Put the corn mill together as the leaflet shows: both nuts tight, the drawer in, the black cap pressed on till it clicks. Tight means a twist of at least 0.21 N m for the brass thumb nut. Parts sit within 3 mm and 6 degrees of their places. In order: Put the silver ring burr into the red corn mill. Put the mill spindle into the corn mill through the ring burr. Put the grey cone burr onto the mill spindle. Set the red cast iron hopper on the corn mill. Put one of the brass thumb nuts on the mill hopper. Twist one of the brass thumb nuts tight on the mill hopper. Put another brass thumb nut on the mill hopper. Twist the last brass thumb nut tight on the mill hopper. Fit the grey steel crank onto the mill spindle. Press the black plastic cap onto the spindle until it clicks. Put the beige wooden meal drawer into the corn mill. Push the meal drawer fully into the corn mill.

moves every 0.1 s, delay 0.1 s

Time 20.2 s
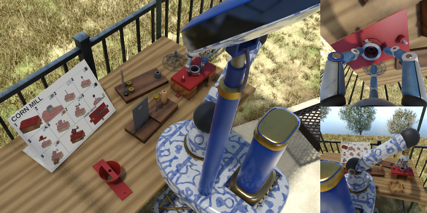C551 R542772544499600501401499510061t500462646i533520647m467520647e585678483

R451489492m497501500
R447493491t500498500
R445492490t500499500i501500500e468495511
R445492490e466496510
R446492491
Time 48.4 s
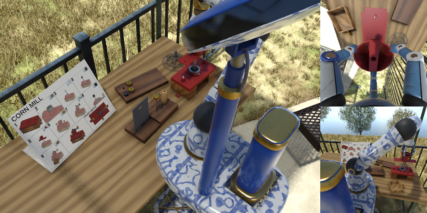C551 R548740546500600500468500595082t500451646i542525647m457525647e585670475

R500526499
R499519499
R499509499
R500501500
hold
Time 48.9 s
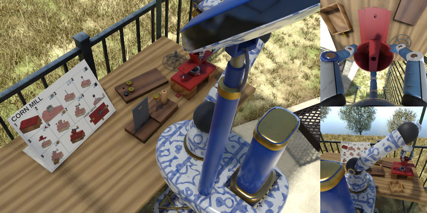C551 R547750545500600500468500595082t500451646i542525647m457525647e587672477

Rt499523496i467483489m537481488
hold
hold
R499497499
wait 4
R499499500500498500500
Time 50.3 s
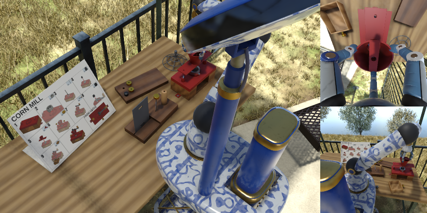C551 R547752545500600500465500594083t500451646i542525647m457525647e587673477

R500503500
R500504500
R500504500
R500503499
R500503499
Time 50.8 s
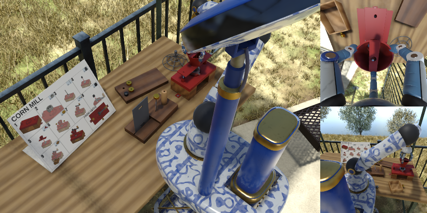C551 R547755545500600500465500594083t500451646i542525647m457525647e587674478

R500503500
R500503500
R500503500t499523496i468484490
R500504499
R500504499
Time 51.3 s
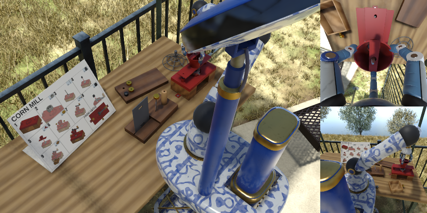C551 R547758545500600500465500594082t500451646i542525646m457525646e588675479

R500498500t499522496m538480487
hold
R500498500t499522496m536481489
Rt499522496m537480488
hold
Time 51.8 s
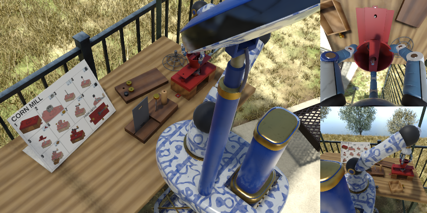C551 R547757545500600500465500594082t500451646i542525646m457525647e588675479

hold
R500496500
R500494500
hold
hold
Rt499522496i469484490m537481488
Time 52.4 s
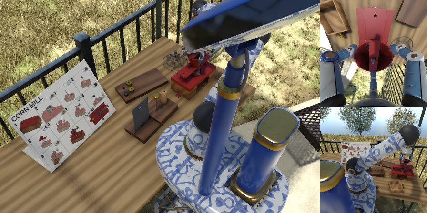C551 R547757546500600500465500594082t500451646i542525646m457525647e588675478

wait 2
R500499499500499500500
R500500500
R500501500
R500502500
R500503499
R500498500t499522496m538480487
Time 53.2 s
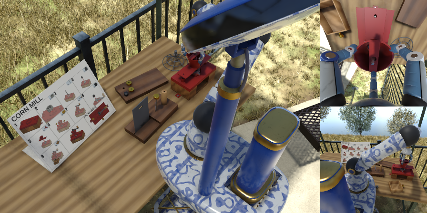C551 R547758546500600500464500593082t500451646i542525646m457525646e588675479

hold
R500498500t499522496m537481488
hold
hold
hold
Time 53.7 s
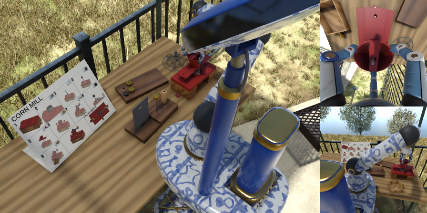C551 R547758546500600500464500593082t500451646i542525646m457525647e588675479

R500496500t499522496
R500494500t499522496i469485491
Rt499522496
R500497499t499522496
Rt499522496
Rt499521496
Rt499521496
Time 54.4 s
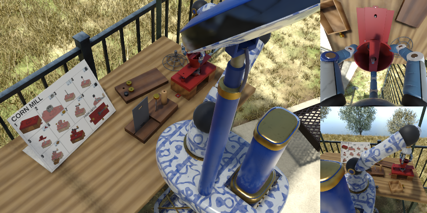C551 R547757545500600500464500593082t500451646i542525646m457525647e588675478

Rt499522496
R501500499t499522496
R501502499t499521496
R500502500t499521496
R500503500t499521496
R500503499t499521496
R500503499t499521496
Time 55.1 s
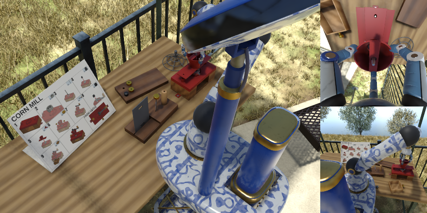C551 R547759545500600500464500593082t500451646i542525646m457525647e588676479

R500503500t499521496
R500503500t499521496
R500503500t499521496m537480488
R500503499t499521496
R500503499t499521496
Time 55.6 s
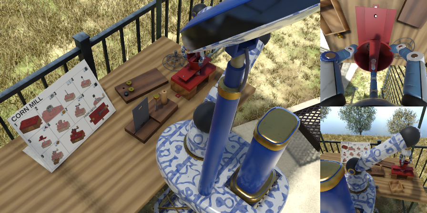C551 R547761545500600500464500593082t500451646i542525646m457525647e588677480

R500503500t499521496
R500502500t499521496
R500498500t499521496m538480487
Rt499521497
Rt499521497m536481489
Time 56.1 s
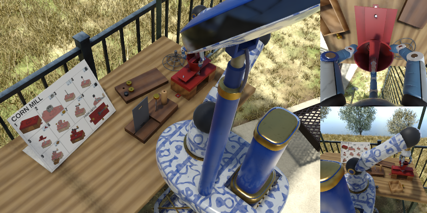C551 R547763545500600500464500593082t500451646i542525646m457525647e588677480

Rt499521496
Rt499522496m537481488
Rt499522496m538480488
R500500500t499518497i473488493m533483491
Rt499508499i488495498m514493498
Rt500499500i500500501m500500501
Rt500499500i501500500m499501500
Rt500499500i501501500m499501500
R500493500t500499500i501501500m499501500
R499485499t500496500i503502500m497502500
R493475498t500490500i509505500m492505500
